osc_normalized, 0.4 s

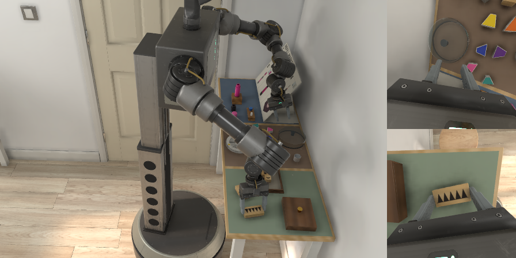R 389 -292 28, 13 -29 -95, -92 -40 0, 82. L 481 247 113, 33 -1 -94, -93 -18 -33, 47. Base. Camera 315 -1300 1285, -14 75 -65, 98 21 3

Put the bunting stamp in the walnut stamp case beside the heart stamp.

[0.017, 0.039, 0.128, 0.000, 0.001, 0.060, -0.31, 0.000, 0.000, 0.000, 0.000, 0.000, 0.000, 0.15, 0.000, 0.000, 0.000]
